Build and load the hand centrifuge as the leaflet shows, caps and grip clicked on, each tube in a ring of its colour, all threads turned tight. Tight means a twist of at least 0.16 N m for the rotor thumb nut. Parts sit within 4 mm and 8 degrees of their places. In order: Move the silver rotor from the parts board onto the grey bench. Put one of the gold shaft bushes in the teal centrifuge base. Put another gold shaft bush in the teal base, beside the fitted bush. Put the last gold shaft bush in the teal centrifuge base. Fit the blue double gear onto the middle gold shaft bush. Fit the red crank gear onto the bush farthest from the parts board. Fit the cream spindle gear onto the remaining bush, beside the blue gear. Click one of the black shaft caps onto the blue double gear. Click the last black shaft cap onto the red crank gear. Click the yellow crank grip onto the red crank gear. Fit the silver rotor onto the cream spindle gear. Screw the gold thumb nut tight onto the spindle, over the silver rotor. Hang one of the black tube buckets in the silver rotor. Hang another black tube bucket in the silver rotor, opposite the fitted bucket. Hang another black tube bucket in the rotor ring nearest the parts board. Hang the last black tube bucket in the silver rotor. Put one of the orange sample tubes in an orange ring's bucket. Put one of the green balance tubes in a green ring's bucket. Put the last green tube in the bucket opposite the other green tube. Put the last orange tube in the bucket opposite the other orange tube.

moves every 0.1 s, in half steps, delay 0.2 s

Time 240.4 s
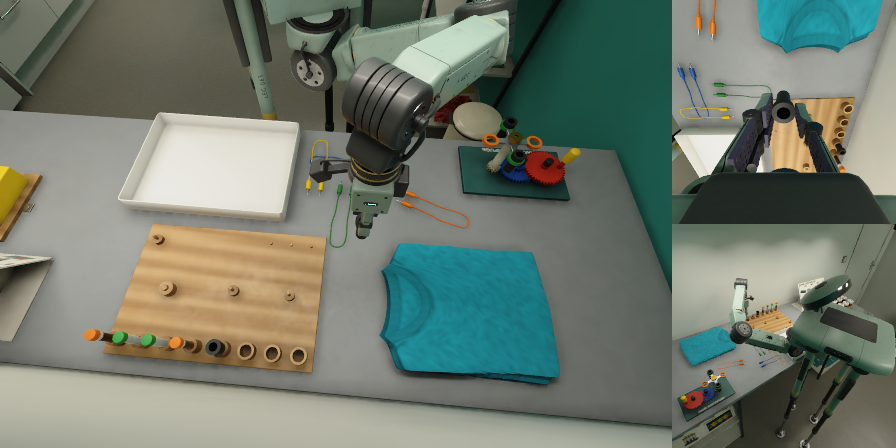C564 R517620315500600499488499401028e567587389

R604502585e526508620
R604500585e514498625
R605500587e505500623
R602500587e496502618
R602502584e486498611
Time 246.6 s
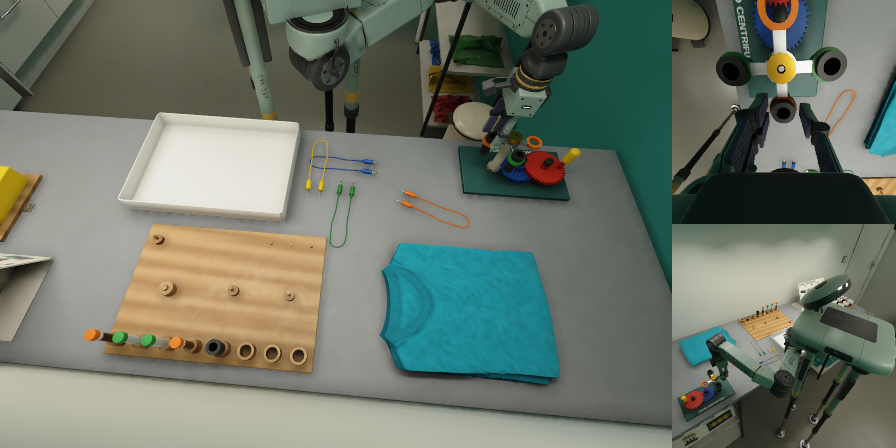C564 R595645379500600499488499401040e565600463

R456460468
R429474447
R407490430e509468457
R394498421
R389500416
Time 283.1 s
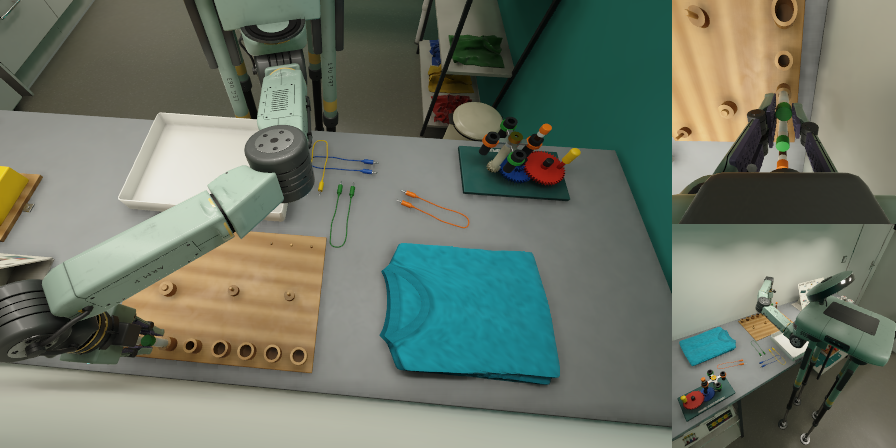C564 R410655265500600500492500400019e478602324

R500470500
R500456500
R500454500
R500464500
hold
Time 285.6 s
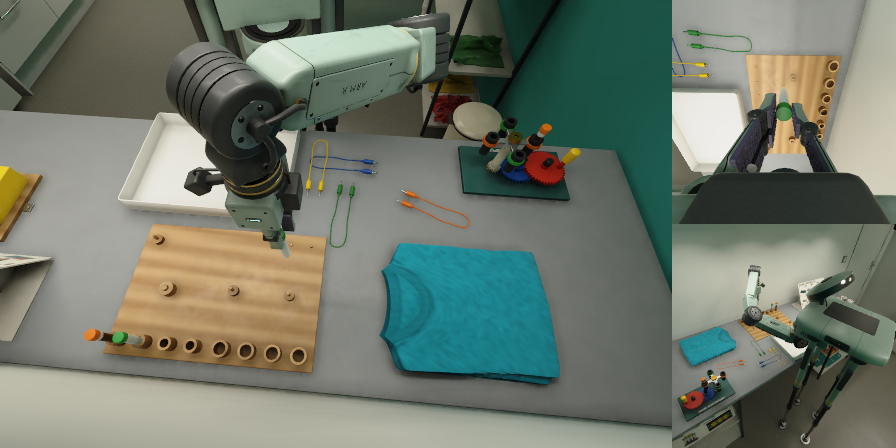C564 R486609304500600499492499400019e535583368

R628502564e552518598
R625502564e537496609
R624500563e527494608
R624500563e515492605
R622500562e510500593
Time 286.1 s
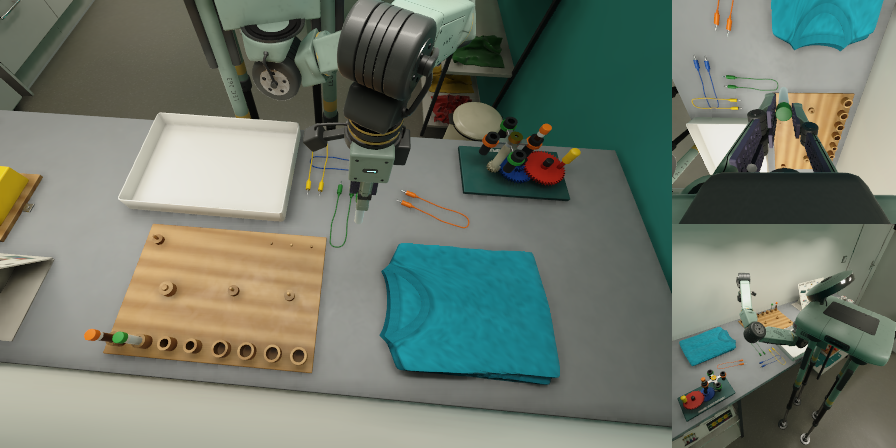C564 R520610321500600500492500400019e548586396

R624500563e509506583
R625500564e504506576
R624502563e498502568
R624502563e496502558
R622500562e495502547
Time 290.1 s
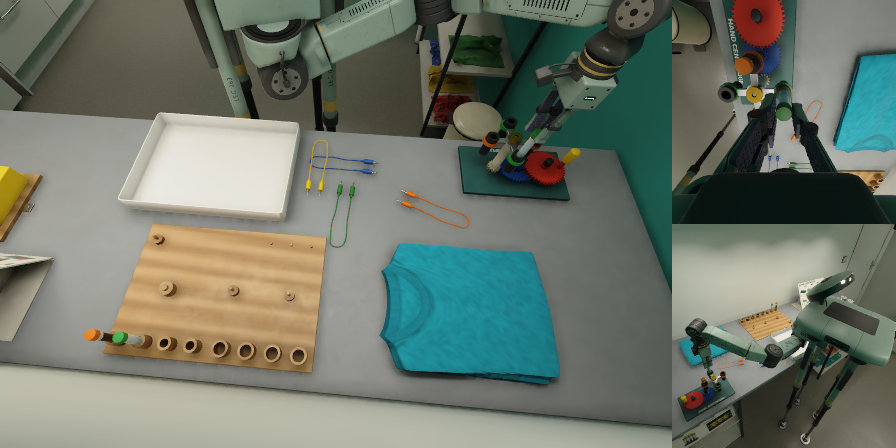C564 R607627365500600499492499400019e551595430

R501512499
R500510500
R500510500
R500510500
R500512500
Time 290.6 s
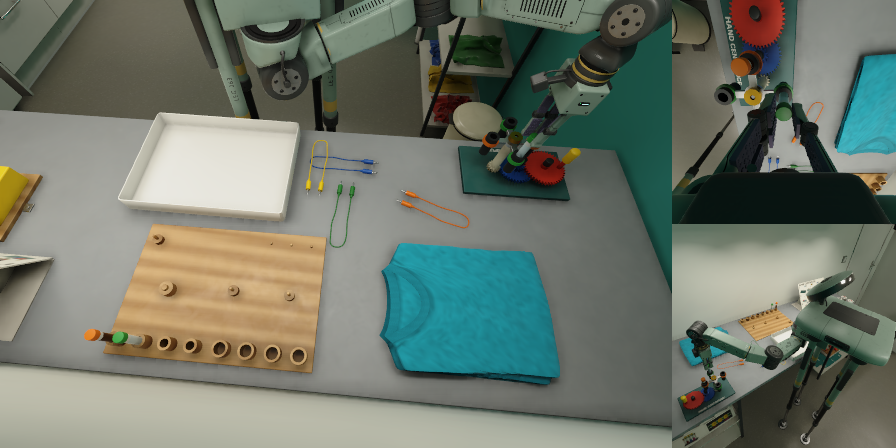C564 R607630365499600499492499400019e551596431

R500512500
R500512500
R500512500
R500512500
R500510500
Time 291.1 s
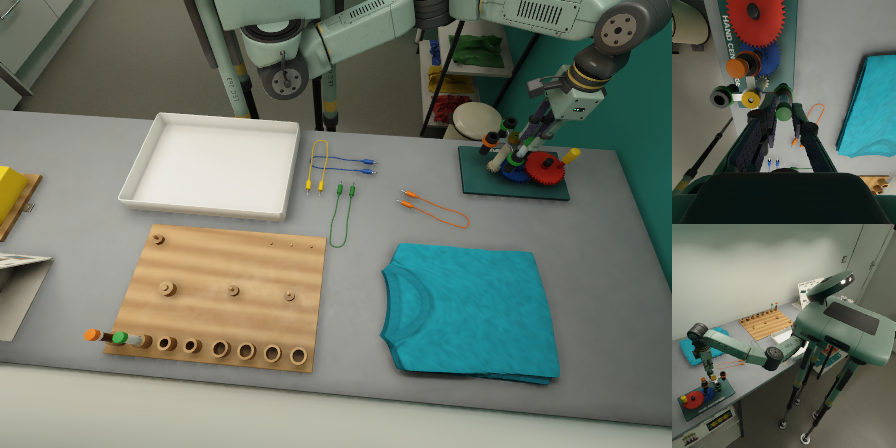C564 R607634365499600499492499400019e551598431

R500510500
R500508500
R500504500
hold
hold
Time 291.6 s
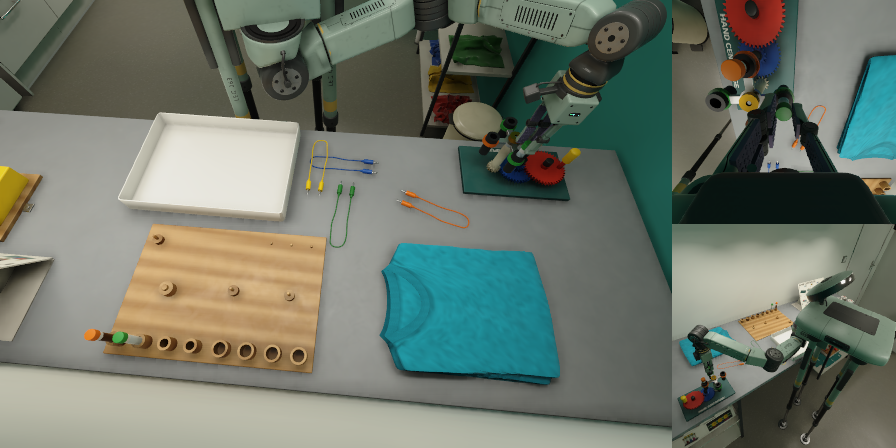C564 R607636365499600499492499400019e552599432

hold
R500500500500500500511
hold
hold
hold
hold
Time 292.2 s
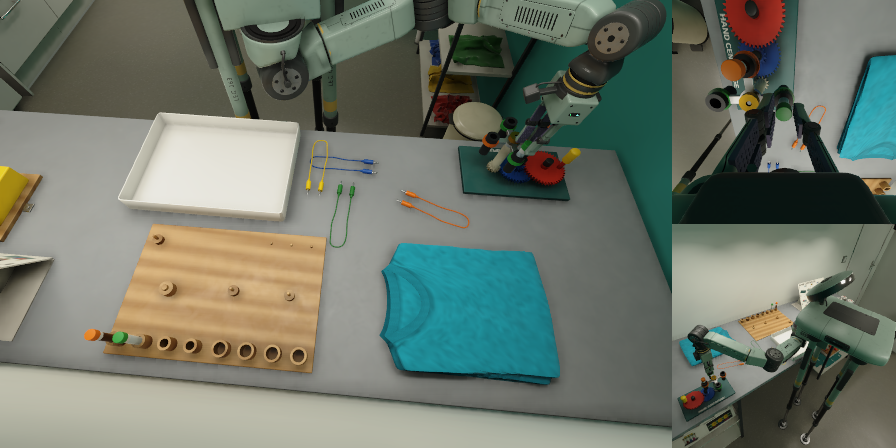C564 R607636365499600499492499400031e552599432

hold
R500486500
R499462499
R483452492
R458458481
R429474465
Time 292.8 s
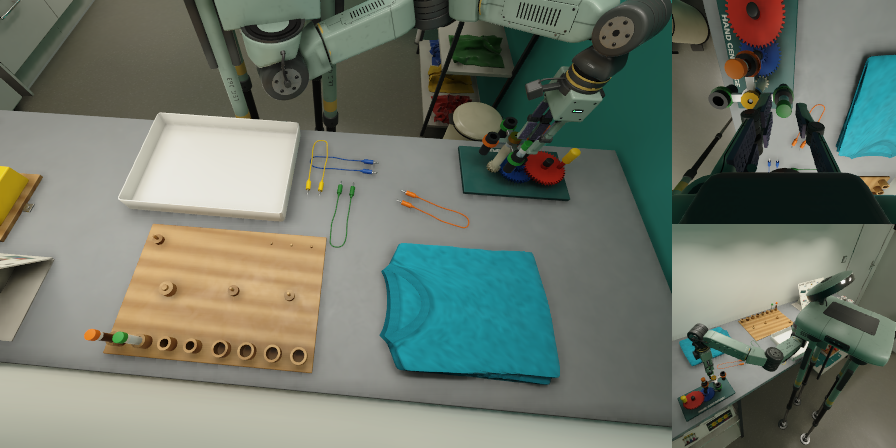C564 R607631365500600499492499400031e551596431

R400488453e489480515
R382498445
R379498442
R378500441
R375502441
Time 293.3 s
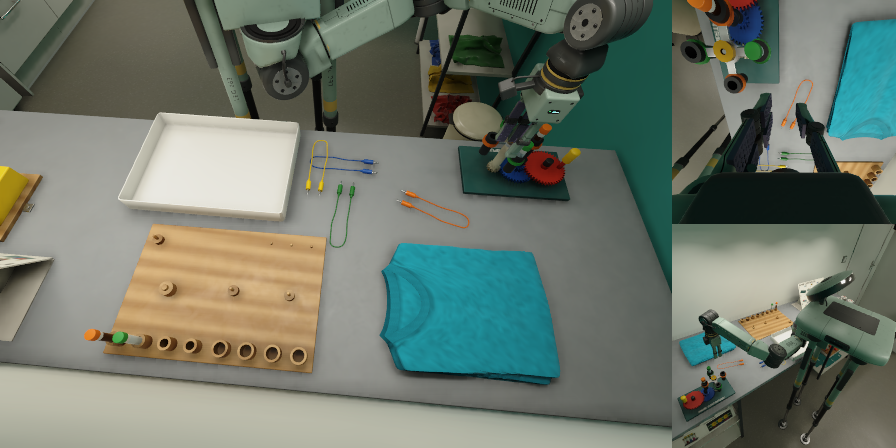C564 R583626354500600500492500400031e549591433

R377500443
R375500441
R374500440e509496446
R375500438e511502434
R378500441
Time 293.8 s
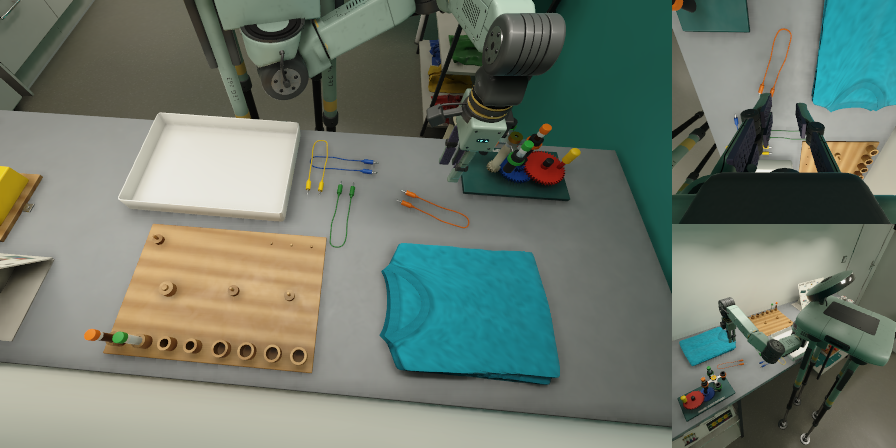C564 R546626337500600500492500400031e549588424

R375500441500502500500e502494421
R375500441e501504406
R378500441
R378500441
R375500441e473486398
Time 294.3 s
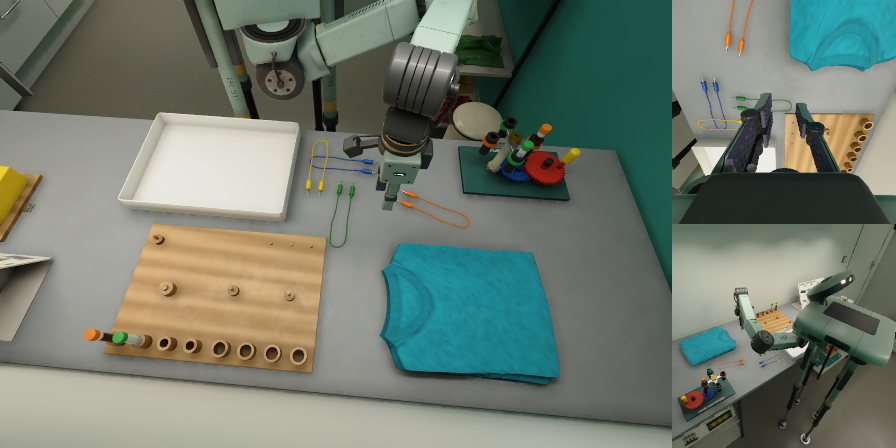C564 R517626323501600500491500400031e549586402

R375500441e470502387
R377502440e460498389
R378500441e449496392
R379498442499502501500e443510390
R379500442e434510394
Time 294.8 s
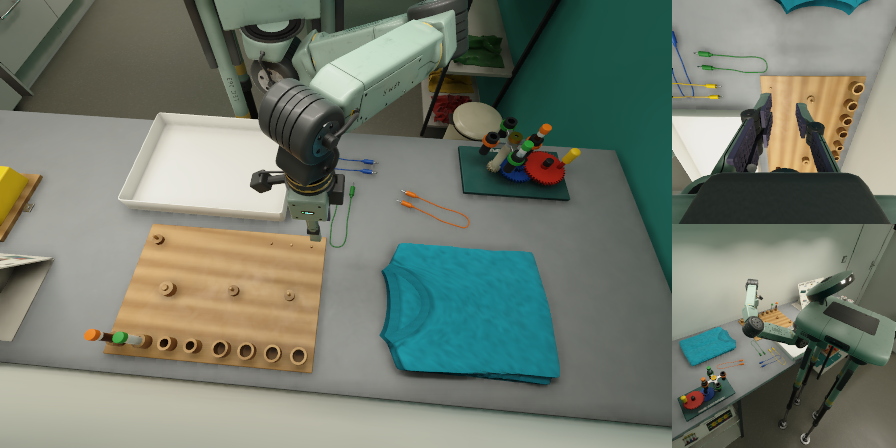C564 R484626307501600500491500400031e538583372

R377502440
R375500441
R375500441
R381500441
R382500442
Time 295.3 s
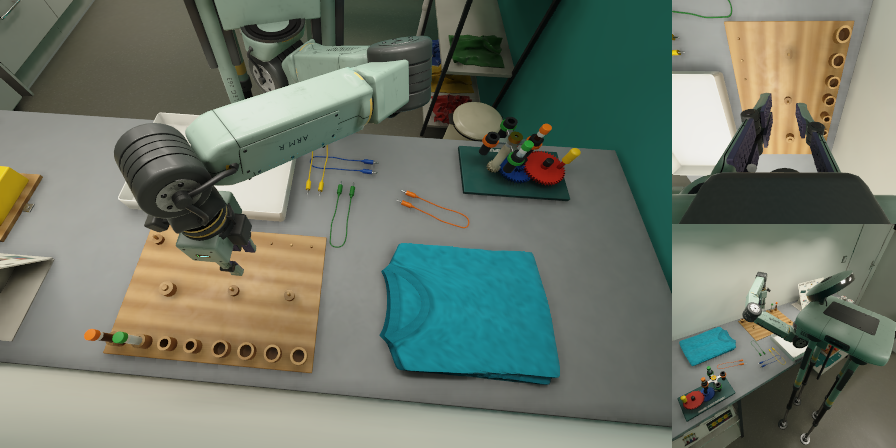C564 R451626292501600501490501400031e515583346

R378500441
R381502441
R378508438
R379518440
R395536449
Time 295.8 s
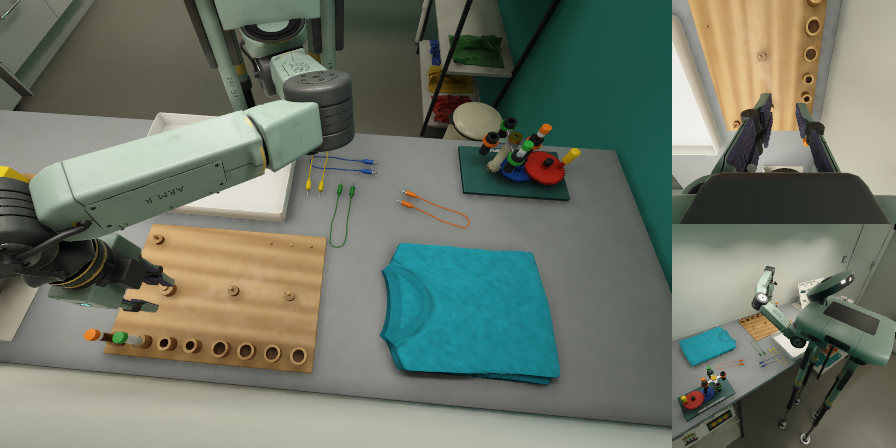C564 R418626277500600501490501400031e482585331

R419558459
R450570471
R479564484
R497544494
R503522497
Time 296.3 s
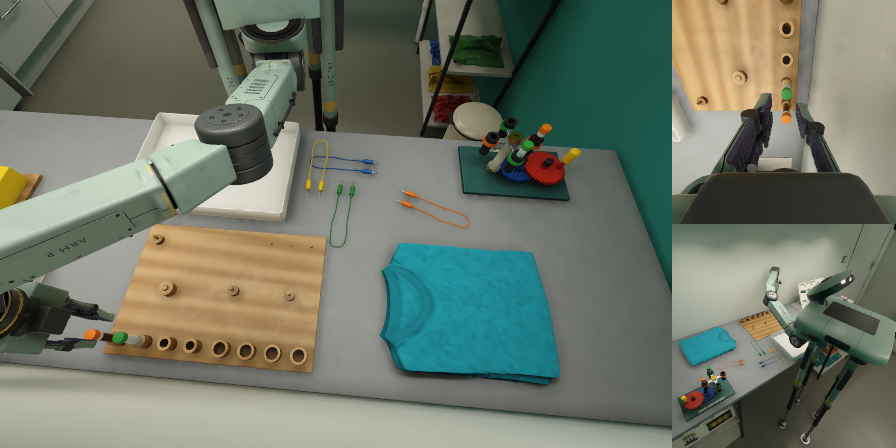C564 R396639267501600501490501400031e462595326

hold
hold
R501500501
hold
hold
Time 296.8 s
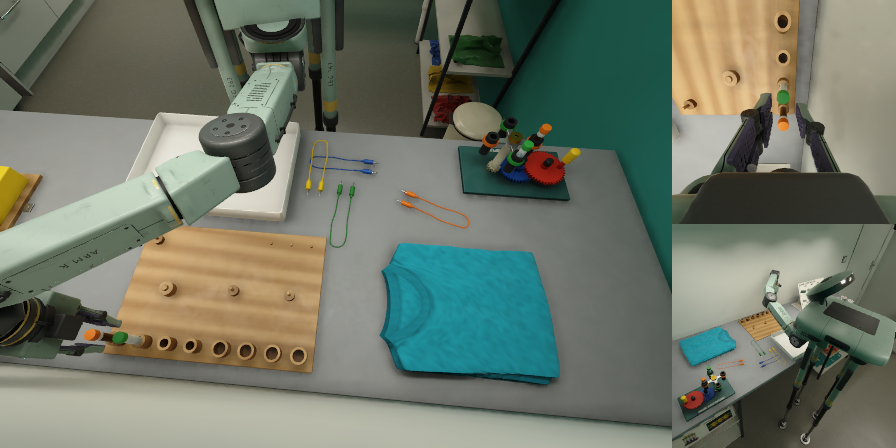C564 R396643266500600500490500400031e463596325

hold
hold
R501516499
R501534499
R500548500500502500500
R500548500
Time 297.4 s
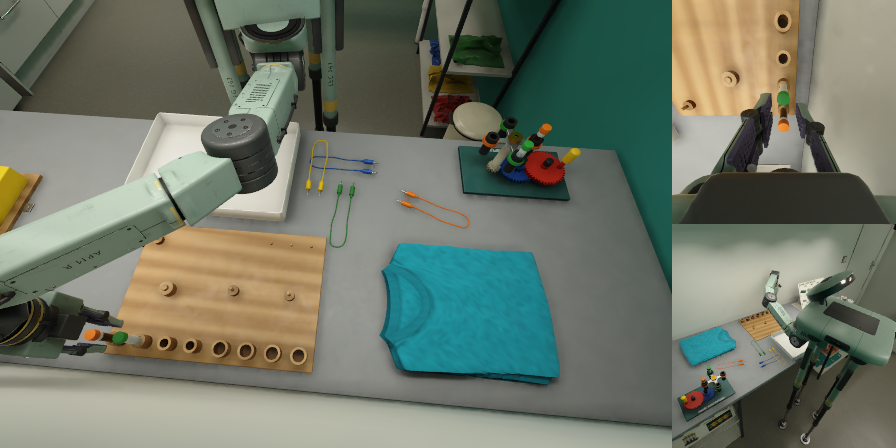C564 R396647266500600500490500400031e464597325

R500538500
R500526500
R500512500
R500502500
R500498500501500501485
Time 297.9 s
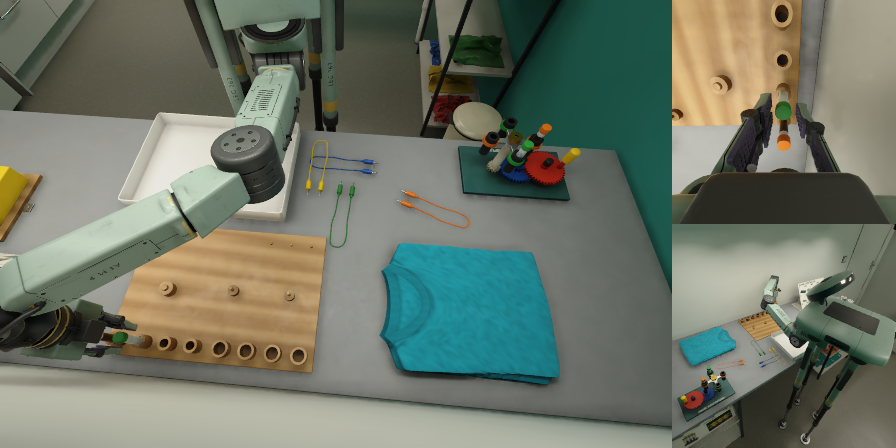C564 R396656266500600500489500401031e466601324

hold
R500500500
hold
hold
hold
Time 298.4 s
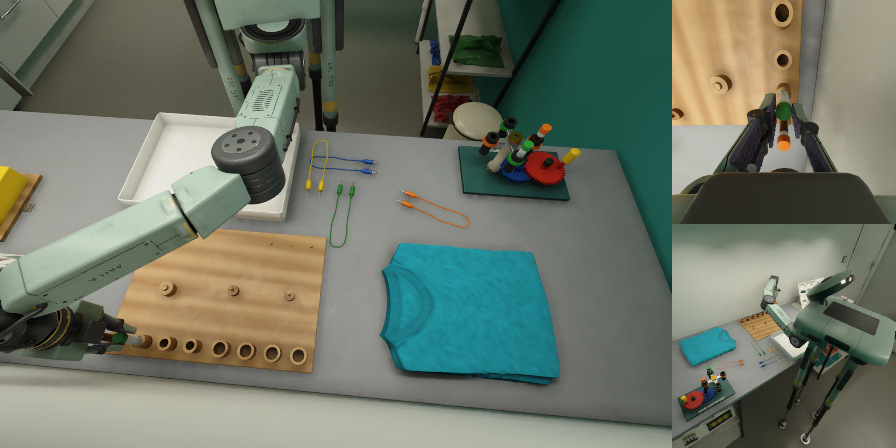C564 R396655266500600500489500401020e466601324

R500498500
R500480500
R500462500
R500452500
R500456500
R500474500
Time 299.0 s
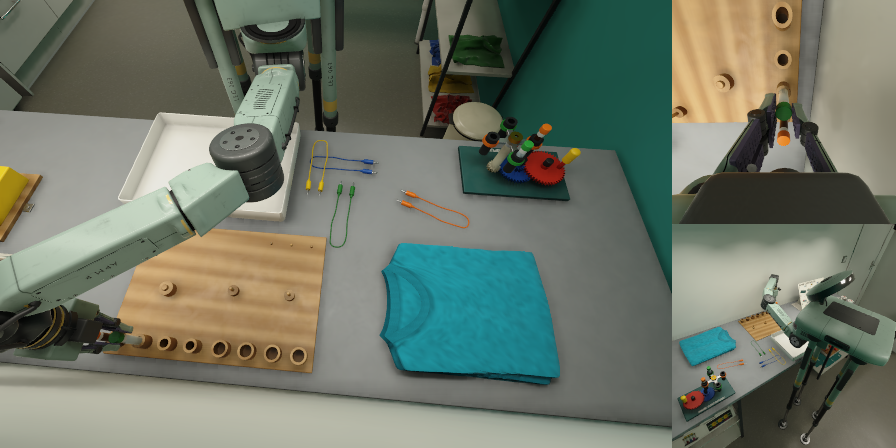C564 R396650266499600500489500401019e465598325

hold
hold
R500500500
R500494500
R501472501
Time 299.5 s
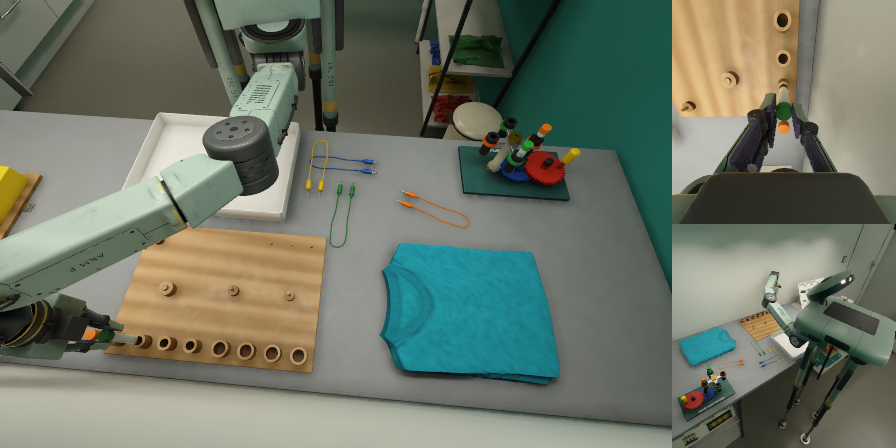C564 R396645266500600500489500401019e464597325

R507444504
R525414514
R545398527
R570400542
R589416551501500499500
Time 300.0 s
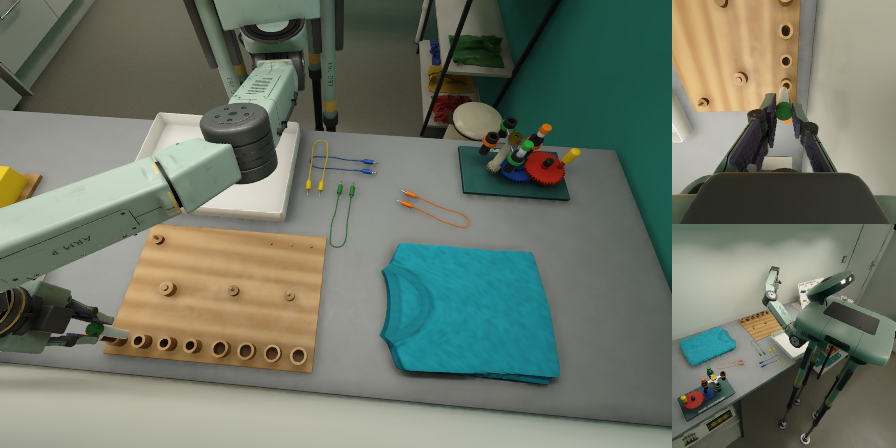C564 R401629269499600500489500401019e467589328

R604436558
R609452564
R614468568
R617476570e619500548
R618484569e613512551
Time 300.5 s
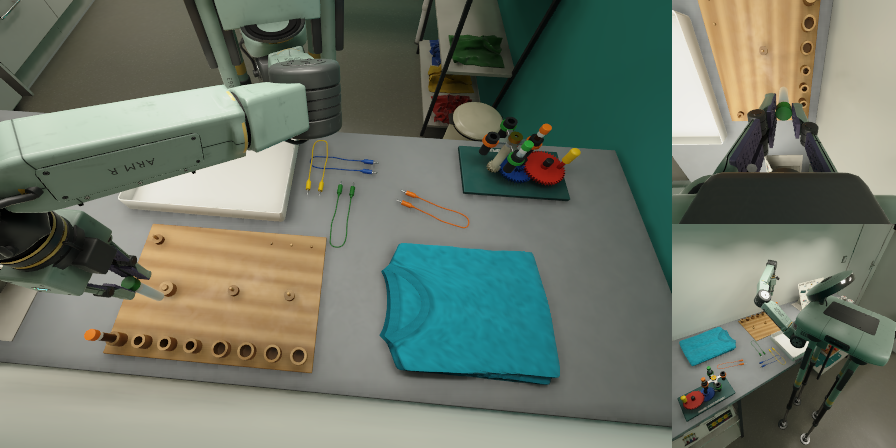C564 R428612285500600499489499401019e496578339

R617490568
R618494569
R615498569
R618500569e588508590
R621502569e583510599
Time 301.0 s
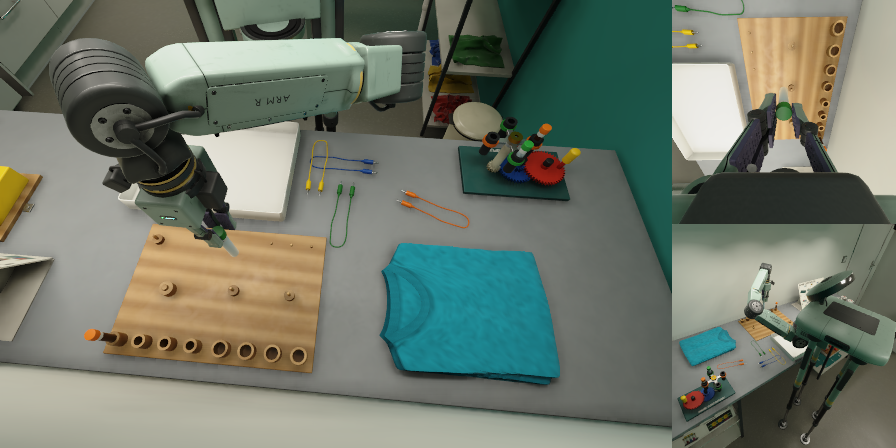C564 R459609303500600499489499401019e525581356

R617500570
R615502569501500499500
R617502568e554512613
R620502570e542498630
R617500570e531500627
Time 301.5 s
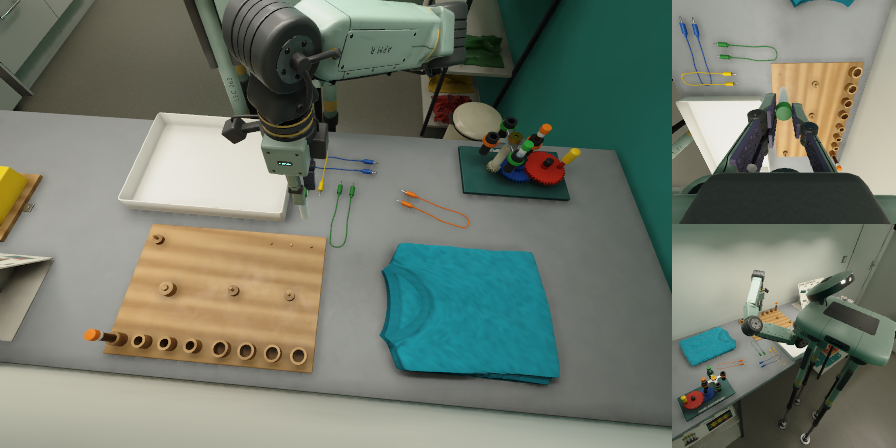C564 R494610323500600499489499401019e545586385

R620500570e521504624
R617500568e506498621
R618500569e498500616
R617500568e490500607
R617502568e484498596
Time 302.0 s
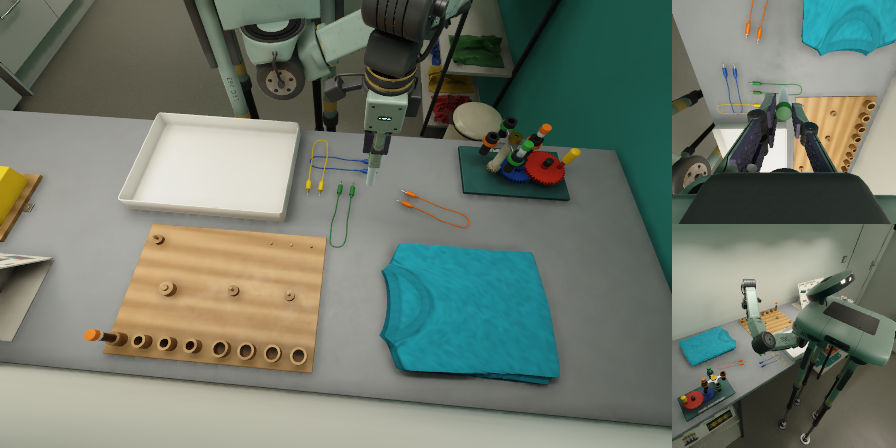C564 R523609341500600500489500401019e549586418

R617500568e480498585
R618500569e485510570
R620500567e485508559
R617502568e484504548
R617500568e485502538
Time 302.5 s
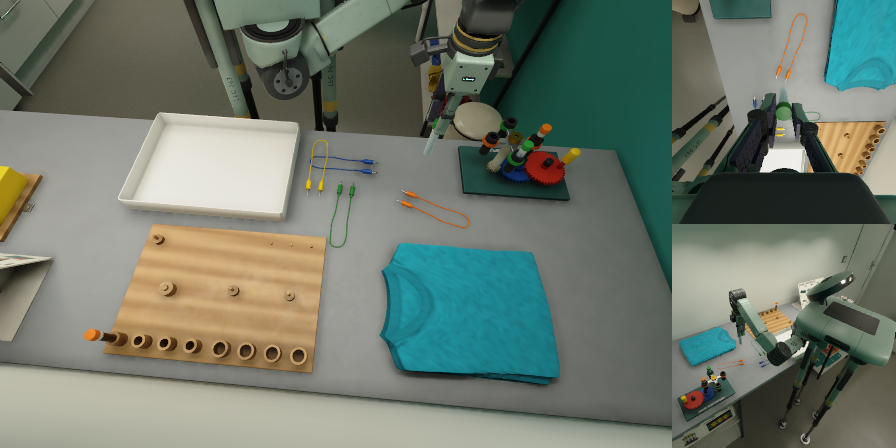C564 R557609361500600500489500401019e545588440

R620500570e493508526
R617502568e492500517
R620502567e496498507
R620500567e503500494
R614504565e508502485
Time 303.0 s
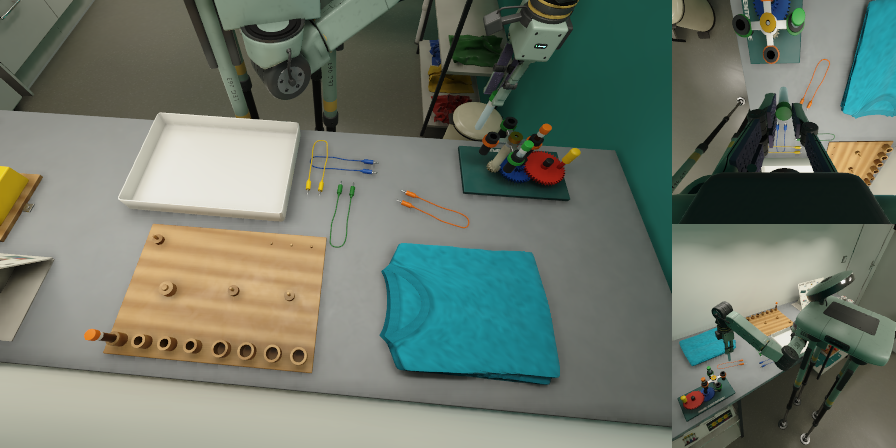C564 R585609377499600500489500401019e543588446

R598514556e505498486
R573526542
R545538525
R520546507
R506532500
